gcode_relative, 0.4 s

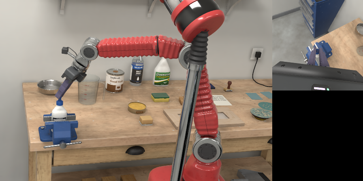R 332 577 243, 31 39 -87, 79 -61 1, 14. Camera -1316 816 999, 87 -31 -39, -29 -95 11

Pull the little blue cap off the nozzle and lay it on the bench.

G91 G1 X0.4 Y0.0 Z22.2 A0.0 B0.0 C0.0 S0.0
